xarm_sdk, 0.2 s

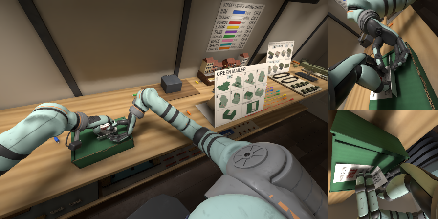R 446 -51 959, 25 97 -7, -66 11 -74, 13, tips 13 26 104, 18 52 105, 3 53 105. L 476 -42 935, 3 -7 -100, -29 95 -8, 22, tips 14 -22 104, 17 -57 105, 4 -57 105. Base. Head -35 39. Camera 132 -50 1364, 54 -45 -71, -57 -81 8
right.set_servo_cartesian([446.4, -50.9, 959.2, -95.7, 41.8, -18.3])
right.set_gripper_position(142)
right.move_thumb(12.5, 26.3, 104.3)
right.move_index(17.8, 51.9, 105.3)
right.move_middle(3.3, 52.7, 105.4)
left.set_servo_cartesian([475.7, -42.3, 935.3, -175.7, 0.5, -162.8])
left.set_gripper_position(235)
left.move_thumb(13.6, -22.0, 104.5)
left.move_index(17.4, -56.7, 105.3)
left.move_middle(3.6, -57.0, 105.5)
base.move(0.0, 0.0, 0.0)
head.move(-35.4, 39.1)

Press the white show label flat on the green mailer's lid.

right.set_servo_cartesian([446.6, -50.7, 959.4, -95.9, 41.8, -18.4])
right.set_gripper_position(139)
right.move_thumb(12.5, 27.0, 104.4)
right.move_index(17.7, 50.6, 105.1)
right.move_middle(3.8, 52.4, 105.4)
left.set_servo_cartesian([475.0, -41.7, 925.8, -175.5, 0.2, -162.8])
left.set_gripper_position(335)
left.move_thumb(19.5, -12.1, 105.7)
left.move_index(17.4, -56.0, 105.3)
left.move_middle(3.7, -56.3, 105.6)
